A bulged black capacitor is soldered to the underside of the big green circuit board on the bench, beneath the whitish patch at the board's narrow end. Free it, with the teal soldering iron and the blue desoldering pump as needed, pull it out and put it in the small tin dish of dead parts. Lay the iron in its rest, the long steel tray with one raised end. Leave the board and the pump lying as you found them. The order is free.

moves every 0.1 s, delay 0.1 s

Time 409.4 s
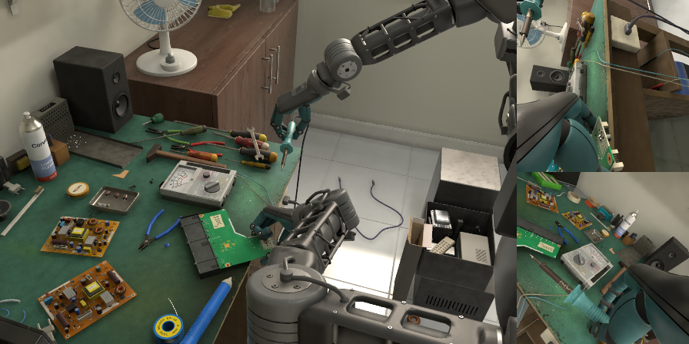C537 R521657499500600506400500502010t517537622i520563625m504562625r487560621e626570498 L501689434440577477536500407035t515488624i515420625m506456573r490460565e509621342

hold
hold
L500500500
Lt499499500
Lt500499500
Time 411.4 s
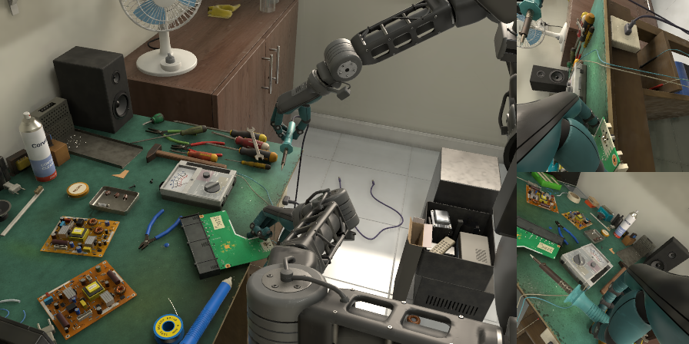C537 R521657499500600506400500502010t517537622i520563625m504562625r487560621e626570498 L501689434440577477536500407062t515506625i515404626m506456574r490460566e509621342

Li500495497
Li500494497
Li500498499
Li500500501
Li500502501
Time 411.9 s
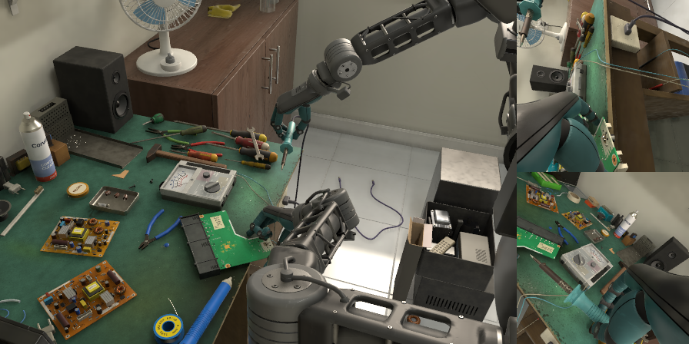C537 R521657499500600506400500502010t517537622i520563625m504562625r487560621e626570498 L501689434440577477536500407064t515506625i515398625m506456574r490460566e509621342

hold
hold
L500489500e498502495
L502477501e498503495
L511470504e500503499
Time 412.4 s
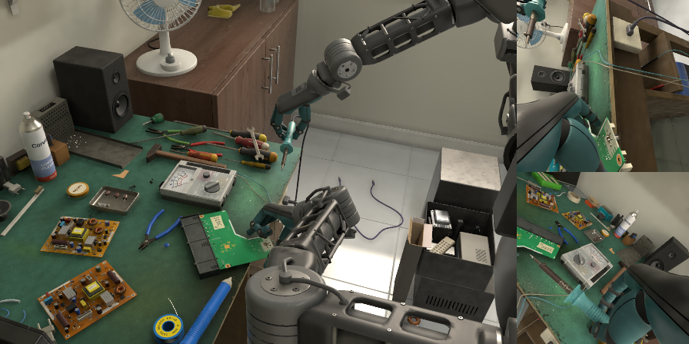C537 R521657499500600506400500502010t517537622i520563625m504562625r487560621e626570498 L502685434440577477536500407063t515506625i515401625m506456574r490460566e509622340

L520471508e504506505
L517481507e505507506
hold
hold
hold
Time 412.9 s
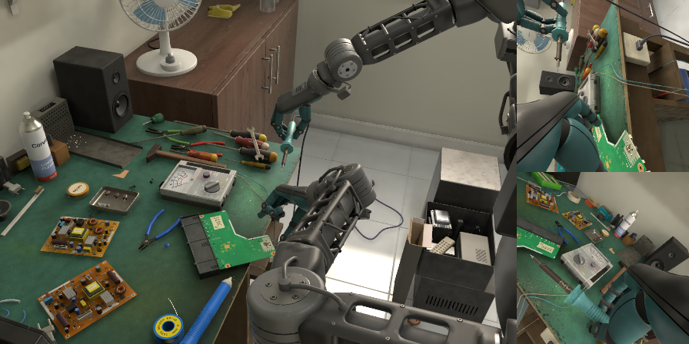C537 R521657499500600506400500502010t517537622i520563625m504562625r487560621e626570498 L508677437440577477536500407063t515506625i515401625m506456574r490460566e510624342

hold
hold
L497494502497505505500t500490499i500513500e501504500
L493489503493510510500e502509499
L491488503491512513500t500491499i500511500e502512497
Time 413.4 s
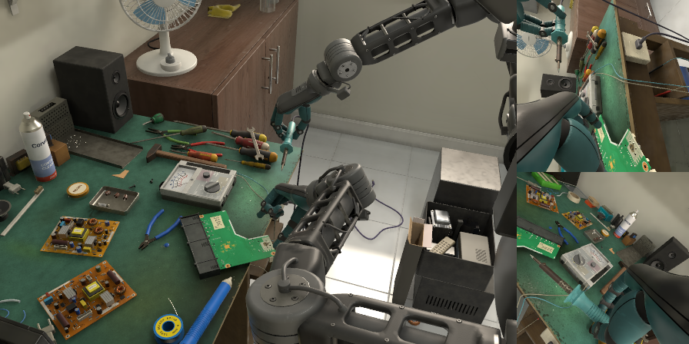C537 R521657499500600506400500502010t517537622i520563625m504562625r487560621e626570498 L506674437434571477530497405049t515498625i515411625m506456574r490460566e510625342

L491489503491512513500t500489500i500512500e503513498
L491490503491511513500t500487500i500512500e503512497
L491490502490510513500t500488500i500512500e501505498
L492491501490510514500t500490500i500512500e499499499
L492491501490509514500t500491500i500505500e499500498
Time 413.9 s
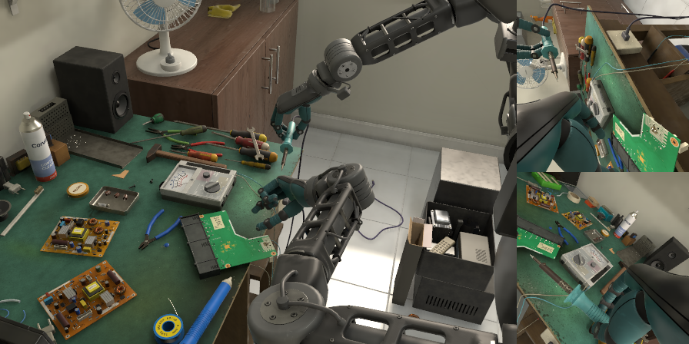C537 R521657499500600506400500502010t517537622i520563625m504562625r487560621e626570498 L501668439415549482513485402025t515482624i515429626m506456574r490460566e511629340

L492492500489508514500t500491500i500506500e499498499
L492492499489507514500t500499499i500505499e498494500
L493492499488507514500t501489497i502517496m500500498r500500498e499498499
L493493498488507514500t500497499i500503499m500500499r500500499e500500500
L493493497488506514500t501486497i501510497m500500498r500500498
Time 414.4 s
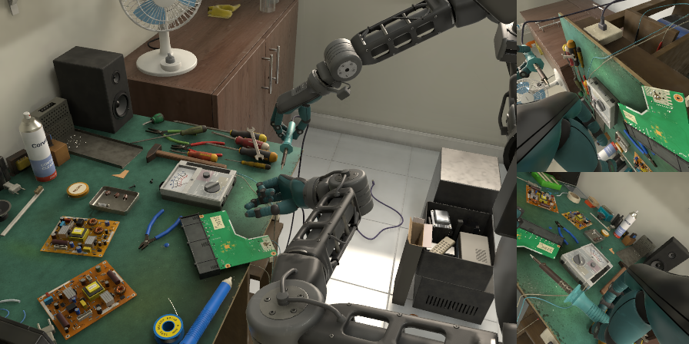C537 R521657499500600506400500502010t517537622i520563625m504562625r487560621e626570498 L496663438404523486505467406006t516470623i517442623m506456573r490460565e511628340

L494493497488505514500t499502502i498492502m500500501r500500501e499497500
L494494497487504514500t500498500i500502500m500500501r500500501e501503500
L495495496487504514500t499506502i499492502e500501500
L496495495487504514500r500500501e500502499
L496495495486503513500e500502499
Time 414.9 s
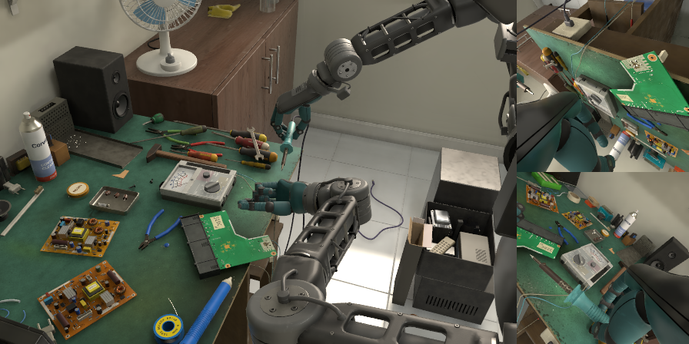C537 R521657499500600506400500502010t517537622i520563625m504562625r487560621e626570498 L493658437400495493509448415009t515470624i516437625m506456574r490460566e510628340

L497497495486502513500
L497496495486502513500e500499501
L498497494486502513500e501504499
L499499493486501513500e501503499
L500499494485501513500e502506499
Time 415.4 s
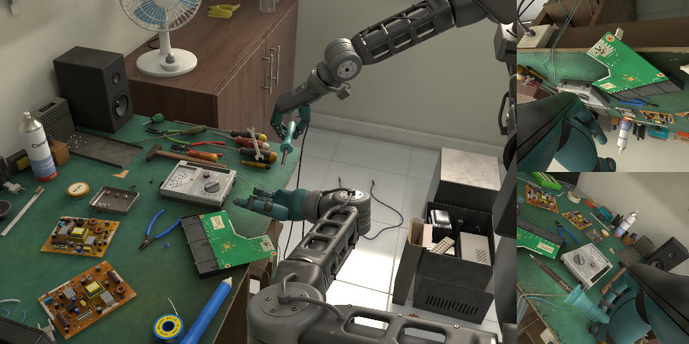C537 R521657499500600505400500502010t517537622i520563625m504562625r487560621e626570498 L492656434404471500521431430011t515472624i515435625m506456574r490460566e511629340

L500499495485500513500e502505500
L500500494485500512500e501504500
L501500494485500512500e502506499
L502501494485500512500e502505500
L503502494485499511500e501501502
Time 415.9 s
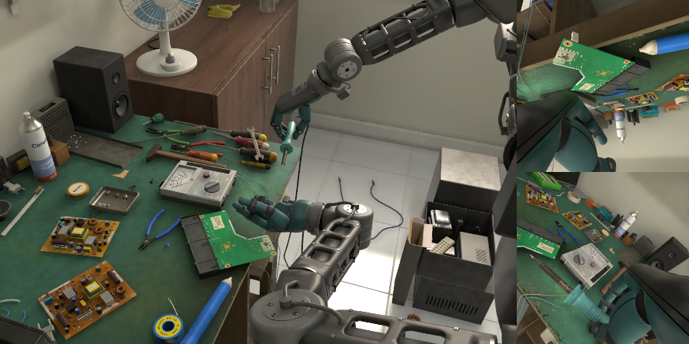C537 R521657499500600506400500502010t517537622i520563625m504562625r487560621e626570498 L493655431413452511537421451011t515472624i515435625m506456574r490460566e511631339

L503502494485499511500e502505500
L503503494484499511500e503509498
L504505494484498511500e504512497
L505505494484498511500e504512498
L505505495484498511500e504513497
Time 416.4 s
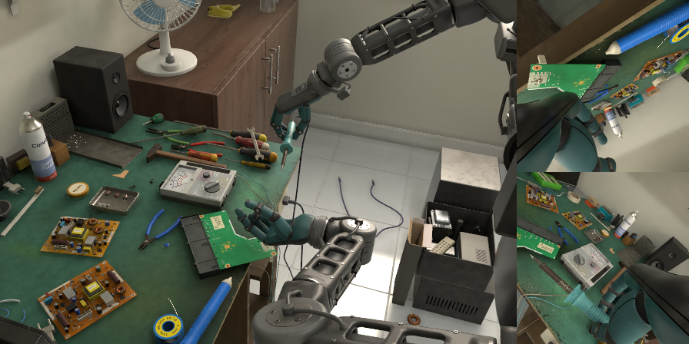C537 R521657499500600506400500502010t517537622i520563625m504562625r487560621e626570498 L495656429423441525554420476011t515472624i515435625m506456574r490460566e513635338

L505505495484498511500e505516495
L506506494484497510500e507519493
L507507494484497510500e508520492
L507508495484497510500e509520492
L507508495484497510500e509520491
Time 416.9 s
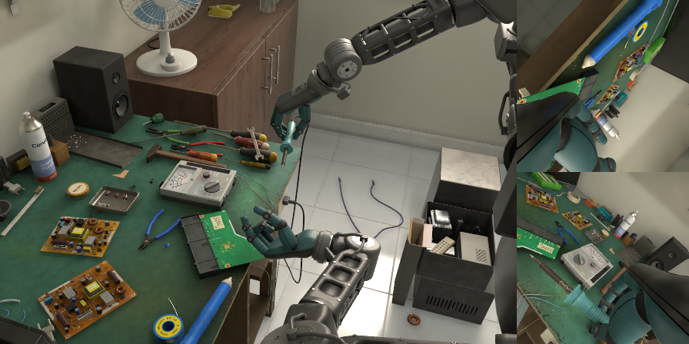C537 R521657499500600505400500502010t517537622i520563625m504562625r487560621e626570498 L499660426433437540569428501011t515472624i515435625m506456574r490460566e516645335

L507509495484497510500e509519491
L508510495483497510500e510520491
L509510496483497510500e511520490
R500499498 L509510496484497509500e513520490
R500499489503499500500 L509511496484496509500e513519490
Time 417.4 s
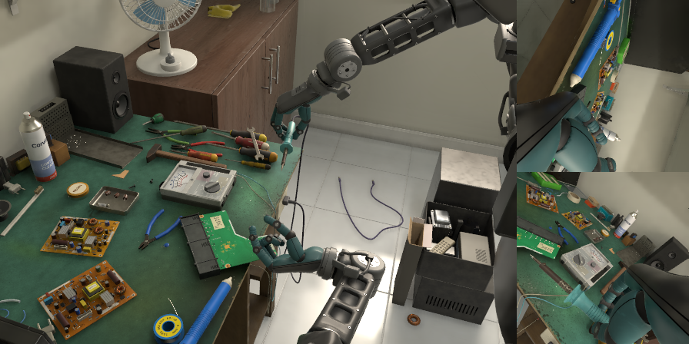C537 R521657499500600505400500502010t517537622i520563625m504562625r487560621e626570497 L503665425441440555580445525011t515472624i515435625m506456574r490460566e522655330

R500499478505497500500 L509512495483496509500e514519490
R501500471506497500500 L509513495483496509500e515519490
R502500469506497500500 L509513496483496509500e516519490
R502500470507496500500 L510515496484496509500e517519490
R501500471507496500500 L511516496484496509500e517517490
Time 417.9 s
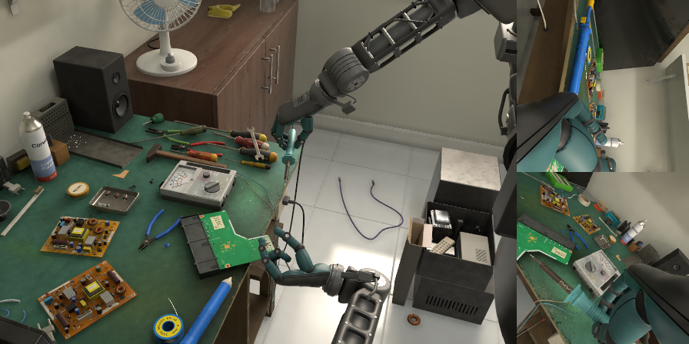C537 R521657486499599517400500496010t517537622i520563625m504562625r487560621e620559492 L508672423445450567584469545011t515472624i515435625m506456574r490460566e530665325

R500500470506497500500 L511516496483496509500e513511494
R501499470506497500500 L510517497483496509500e508506498
R501499471507497500500 L509522499484496508500e513510499
R500499471507497501500 L507530502486496507500e518512503
R501500471507497501500 L503542508491498505500
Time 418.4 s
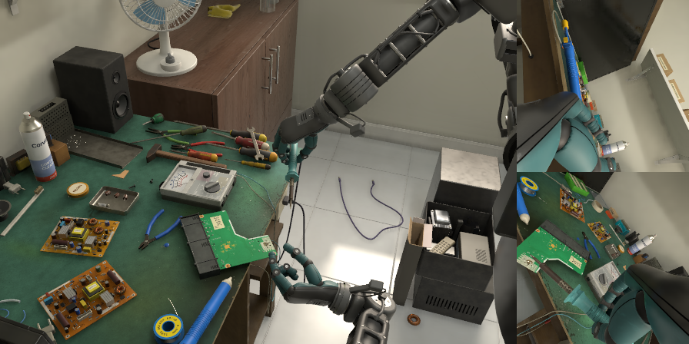C537 R521656471497596529400500491010t517537622i520563625m504562625r487560621e616560492 L513684422446463576582497557011t515472624i515435625m506456574r490460566e537671324

R501500473506496500500 L499545513
R500499484 L497530510499500500500e522507515
R500499494501499500500 L499512504e511504504
hold
hold
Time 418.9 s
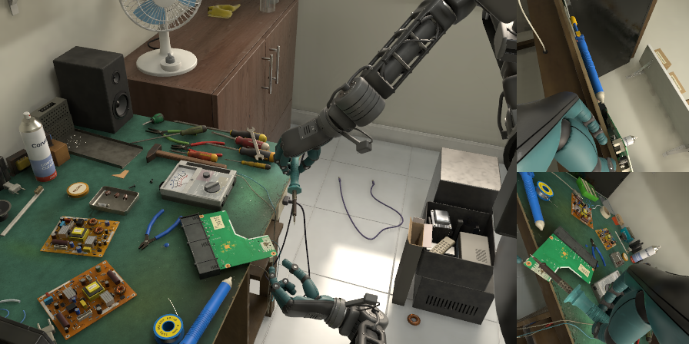C537 R521656464496594534401500487010t517537622i520563625m504562625r487560621e611559491 L513696426447464577582500557011t515472624i515435625m506456574r490460566e545673330

hold
hold
hold
hold
hold
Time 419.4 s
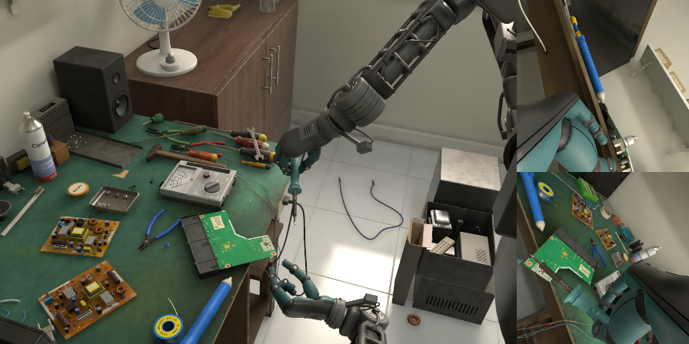C537 R521656464496594534401500487010t517537622i520563625m504562625r487560621e611560491 L513696426447464577582500557011t515472624i515435625m506456574r490460566e545673330

hold
hold
hold
hold
hold
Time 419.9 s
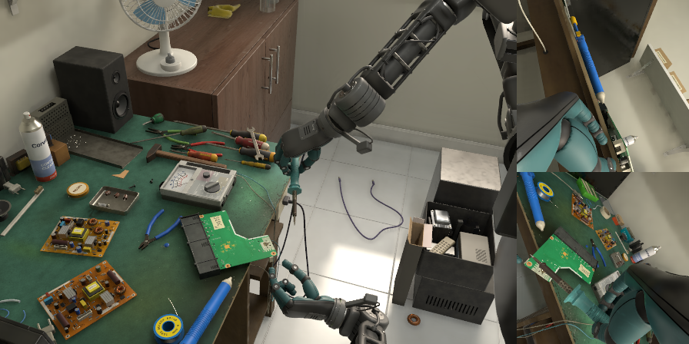C537 R521656464496594534401500487010t517537622i520563625m504562625r487560621e611560491 L513696426447464577582500557011t515472624i515435625m506456574r490460566e545673330

hold
hold
hold
hold
hold
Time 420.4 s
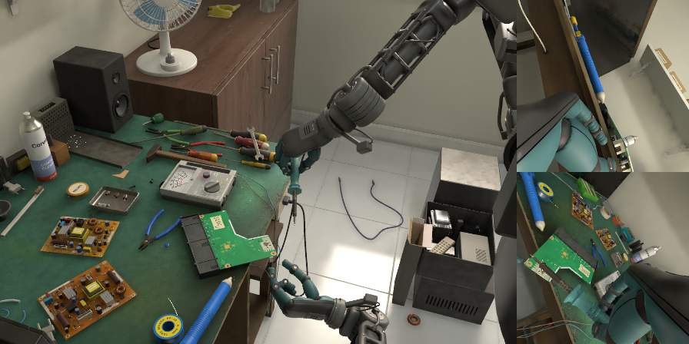C537 R521656464496594534401500487010t517537622i520563625m504562625r487560621e611560491 L513696426447464577582500557011t515472624i515435625m506456574r490460566e545673330

hold
hold
R493504501506504500500 L494498508e504501505
R486509501512507500500e462501492 L489496515e508501509
R482511500515508500500e453506491 L487494517e510501510
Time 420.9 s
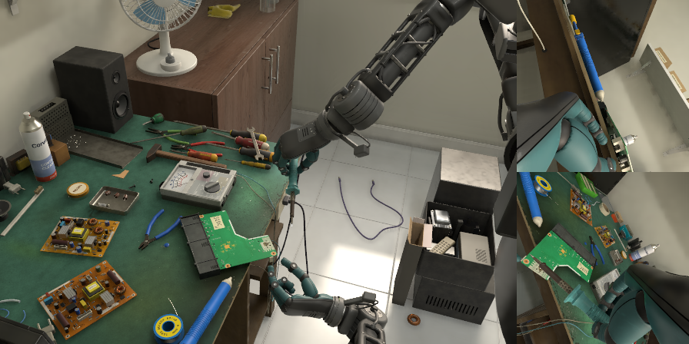C537 R519658464498591541400501492010t517537622i520563625m504562625r487560621e604559490 L511695429447464577582500557011t515472624i515435625m506456574r490460566e547674331

R482510500515508501500e455511492 L489494514e508500509
R485510499513507501500e462515494 L492494512e504499508
R488510499510505501500e470517496 L494494510
R494510500e483516500 L495494508
R498509500502501500500e492513504 L496495506
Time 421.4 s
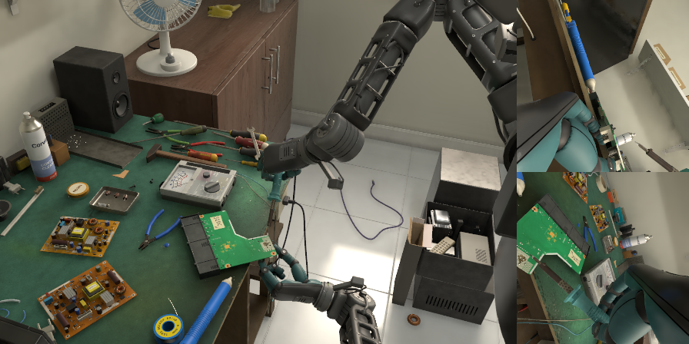C537 R512663465502581558400500503010t517538622i520563625m504562625r487560621e586567487 L506692435447464577582500557011t515472624i515435625m506456574r490460566e549673336

R500506501501500500500 L498497503
hold
hold
hold
Lt500495500i500504500
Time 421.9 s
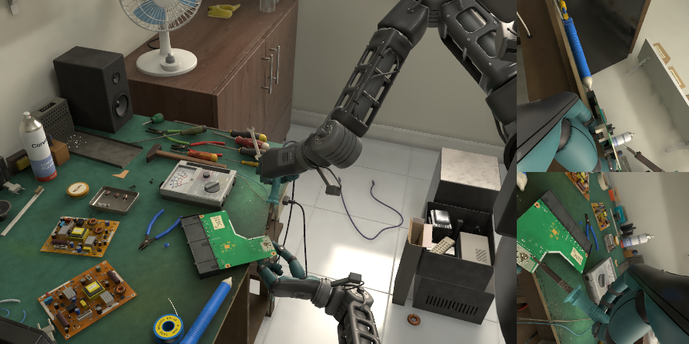C537 R512664465502581559400500503010t517538622i520563625m504562625r487560621e585569488 L506691436447464577582500557011t515472624i515435625m506456574r490460566e549672336

hold
Lt500495500i500504500
Lt500496500i500504500
Lt500496500i500504500
Lt500496500i500505500
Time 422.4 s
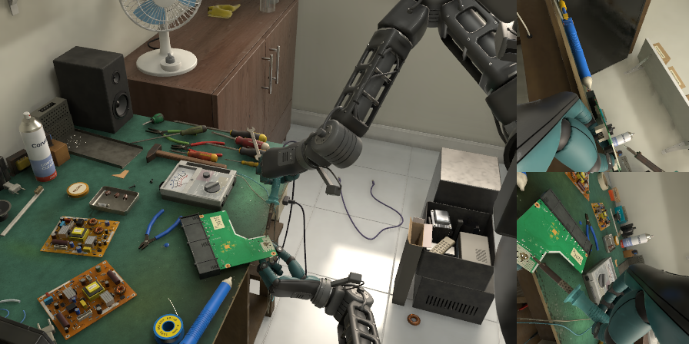C537 R512664465502581559400500503010t517538622i520563625m504562625r487560621e585569488 L506691436447464577582500557002t515465624i516441625m506456574r490460566e549672336

Lt500499500i500505500
Lt500497499i500503499
Lt501492497i501507497m500500499r500500498
Lt502487495i502510495m500500497r500500497
Lt501487496i502511496r500500497
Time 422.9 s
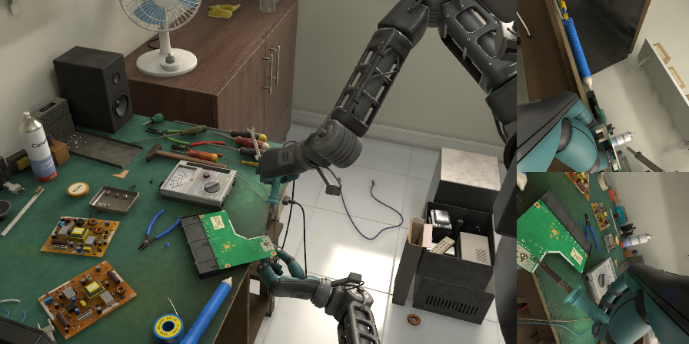C537 R512664465502581559400500503010t517538622i520563625m504562625r487560621e585569488 L506691436447464577582500557000t515463624i516443625m506456573r490460564e549672336

Lm500500497r500500497
Lm500500497r500500497
Li502512496m500500497r500500497
Lm500500497r500500497
Lr500502499
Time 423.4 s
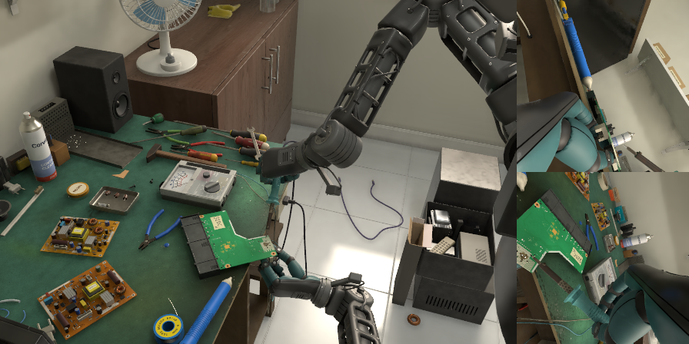C537 R512664465502581559400500503010t517538622i520563625m504562625r487560621e585569488 L506691436447464577582500557000t515463624i516443625m506456568r490460560e549672336

Lm500500498
hold
Lr500501501
Lr500501501
Lr500501501
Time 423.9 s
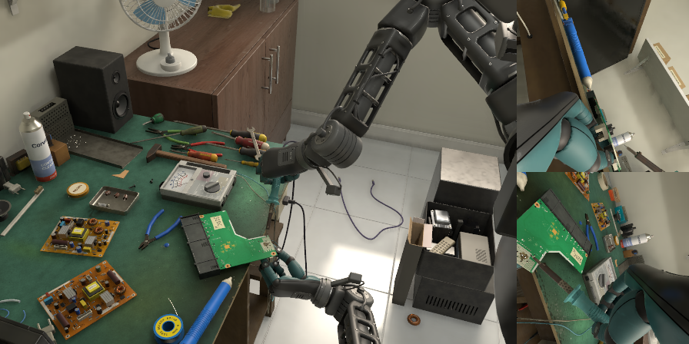C537 R512664465502581559400500503010t517538622i520563625m504562625r487560621e585569488 L506692436447464577582500557000t515463624i516443625m506456566r490462560e549672336

hold
hold
hold
hold
R500506500
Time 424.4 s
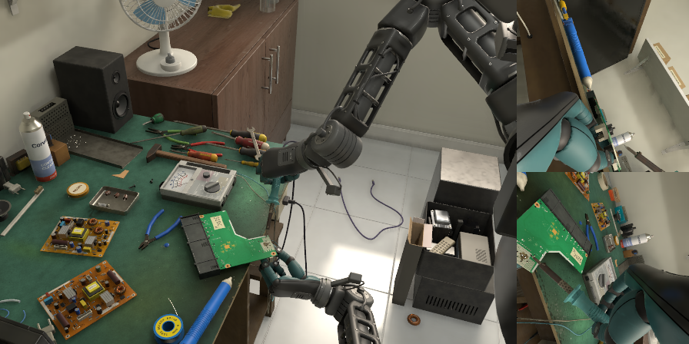C537 R512664465502581559400500503010t517538622i520563625m504562625r487560621e585569488 L506692436447464577582500557000t515463624i516443625m506456566r490463561e549672336

R500511501
R500510501
R499505500
R499503500
R500502500
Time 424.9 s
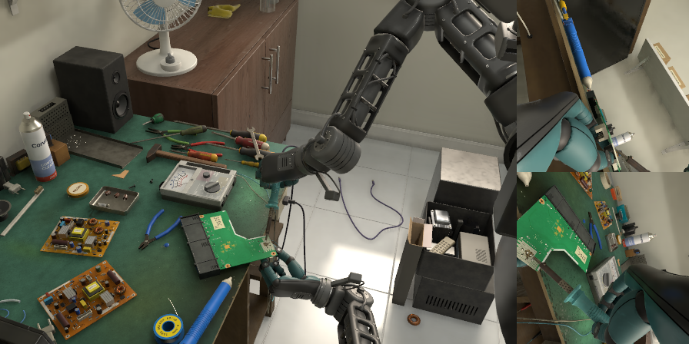C537 R512668465502581559400500503010t517538622i520563625m504562625r487560621e583571488 L506692436447464577582500557000t515463624i516444625m506456566r490463561e549672336

hold
hold
hold
hold
hold
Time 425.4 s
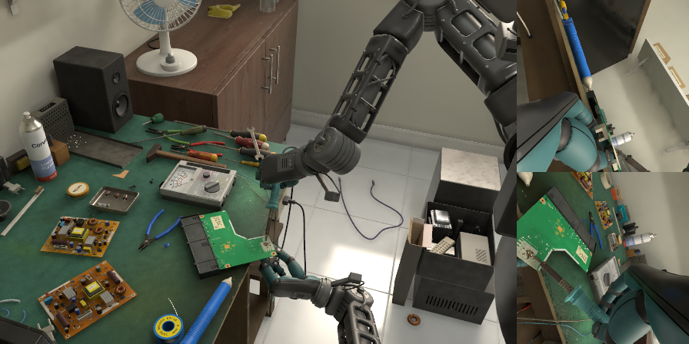C537 R512669465502581559400500503010t517538622i520563625m504562625r487560621e583571488 L506692436447464577582500557000t515463624i516444625m506456566r490463561e549672336

hold
hold
hold
hold
hold
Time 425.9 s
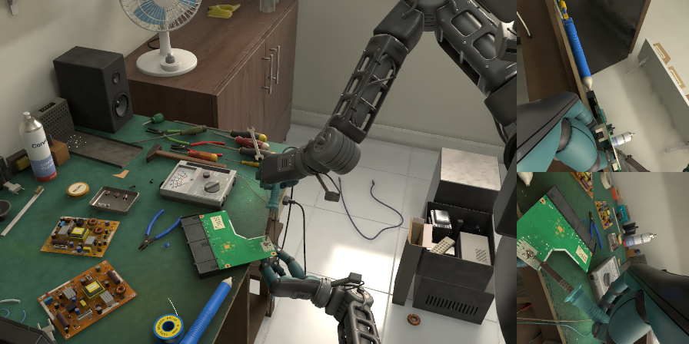C537 R512669465502581559400500503010t517538622i520563625m504562625r487560621e583571488 L506692436447464577582500557000t515463624i516444625m506456566r490463561e549672336

hold
hold
hold
hold
hold
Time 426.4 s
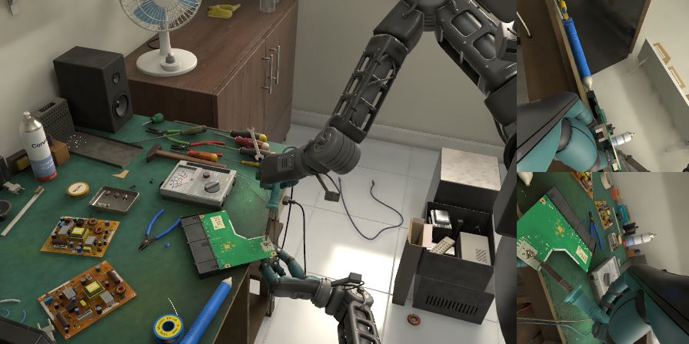C537 R512669465502581559400500503010t517538622i520563625m504562625r487560621e583571488 L506692436447464577582500557000t515463624i516444625m506456566r490463561e549672336

hold
hold
hold
R501499498
R502499496
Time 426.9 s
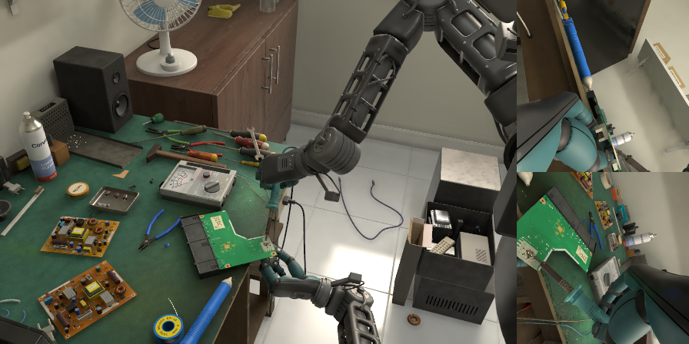C537 R512668465502581559400500503010t517538622i520563625m504562625r487560621e583571488 L506691436447464577582500557000t515463624i516444625m506456566r490463561e549672336

R501500496
hold
hold
hold
hold
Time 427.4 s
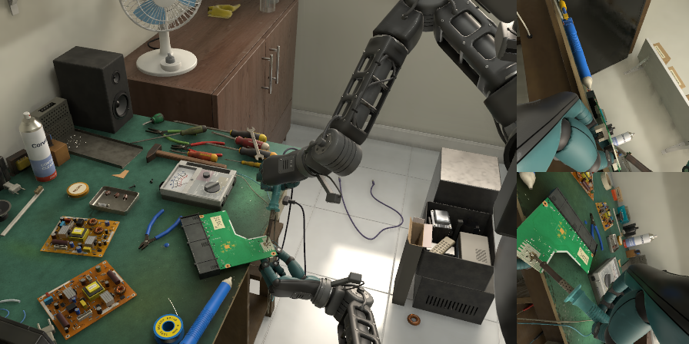C537 R512669464502581559400500503010t517538622i520563625m504562625r487560621e583571488 L506692436447464577582500557000t515463624i516444625m506456566r490463561e549672336

R500500500
hold
hold
hold
hold
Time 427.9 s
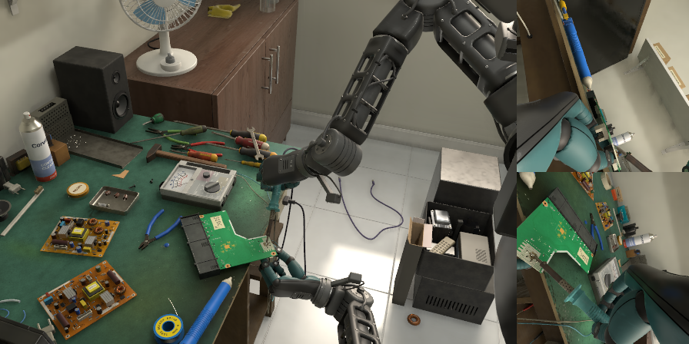C537 R512669464502581559400500503010t517538622i520563625m504562625r487560621e583571488 L506692436447464577582500557000t515463624i516444625m506456566r490463561e549672336

hold
hold
hold
hold
hold
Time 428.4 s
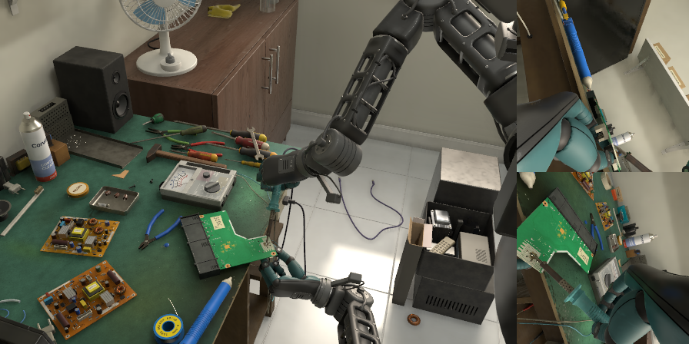C537 R512669464502581559400500503010t517538622i520563625m504562625r487560621e583571488 L506692436447464577582500557000t515463624i516444625m506456566r490463561e549672336

hold
hold
hold
hold
hold
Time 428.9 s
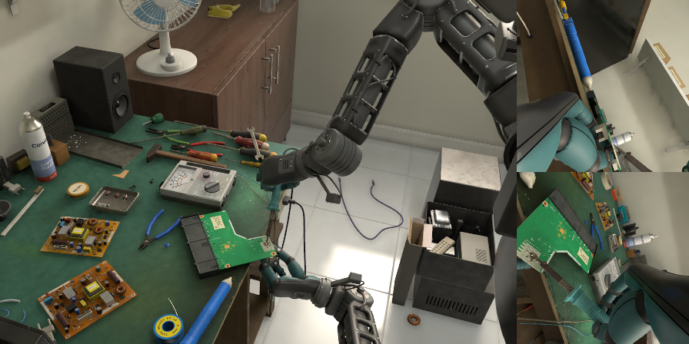C537 R512669464502581559400500503010t517538622i520563625m504562625r487560621e583571488 L506692436447464577582500557000t515463624i516444625m506456566r490463561e549672336

R499499502
R498499504
R498499504
R500500502
R500501500
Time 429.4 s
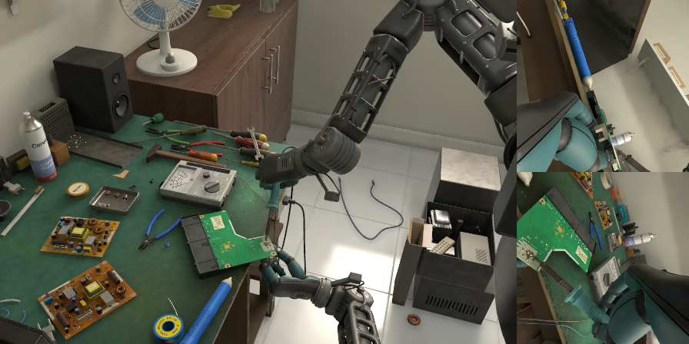C537 R512668465502581559400500503010t517538622i520563625m504562625r487560621e583571488 L506691436447464577582500557000t515463624i516444625m506456566r490463561e549672336

hold
hold
hold
R501499498 L500501500
R502498496
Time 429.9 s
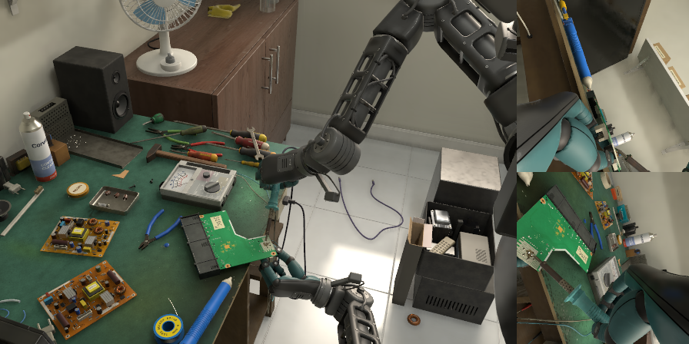C537 R512669465502581559400500503010t517538622i520563625m504562625r487560621e583571488 L506692436447464577582500557000t515463624i516444625m506456566r490463561e549672336

R501499496 L500502500
hold
R499500503 L500502500
R499499505
R499500504
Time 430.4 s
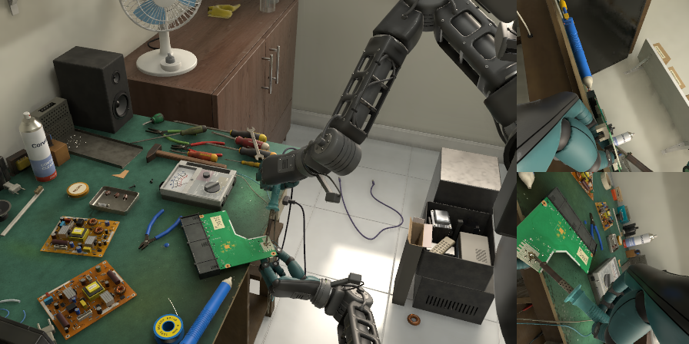C537 R512668465502581559400500503010t517538622i520563625m504562625r487560621e583571488 L506692436447464577582500557000t516463624i516444625m506456566r490463561e549672336

hold
hold
hold
R501500497
R502499495
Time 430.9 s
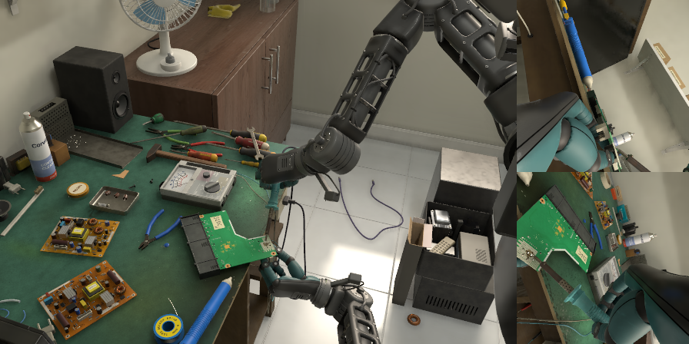C537 R512669465502581559400500503010t517538622i520563625m504562625r487560621e583571488 L506692436447464577582500557000t516463624i516443625m506456566r490463561e549672336

hold
R501500499
hold
hold
hold
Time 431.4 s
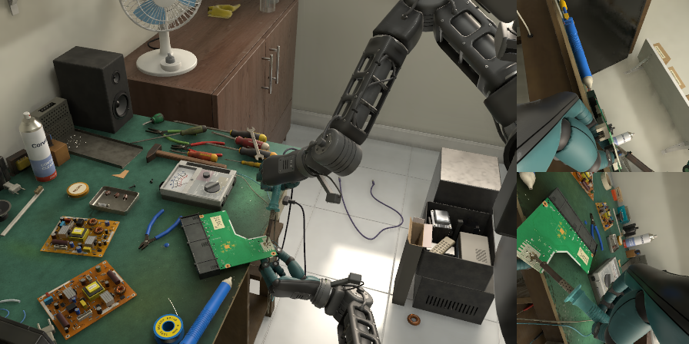C537 R512669464502581559400500503010t517538622i520563625m504562625r487560621e583571488 L506692436447464577582500557000t516463624i516444625m506456566r490463561e549672336

R500497501 L500502500
R500494501 L500503500
R499493502
R499493502
hold
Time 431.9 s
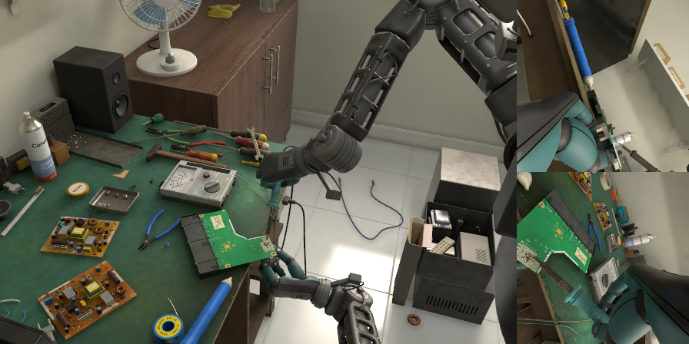C537 R512666464502581559400500503010t517538622i520563625m504562625r487560621e584570488 L506692436447464577582500557000t516463624i517444625m506456566r490463561e549672337

hold
hold
hold
R500503502 L500500499
R500507504 L500498499
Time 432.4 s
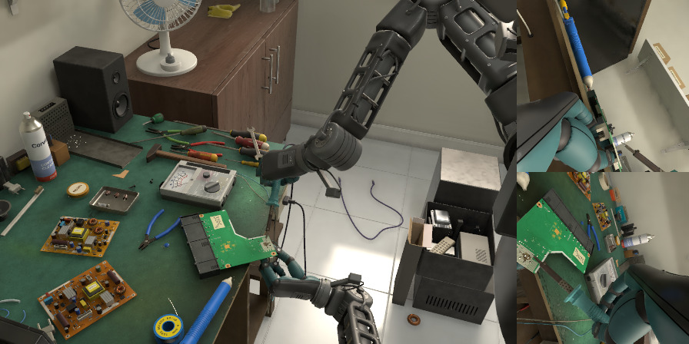C537 R512666465502581559400500503010t517538622i520563625m504562625r487560621e584570488 L506692436447464577582500557000t516463624i516443625m506456566r490463561e549672337

R501507503
R500505501
R500503500
R500502500
hold
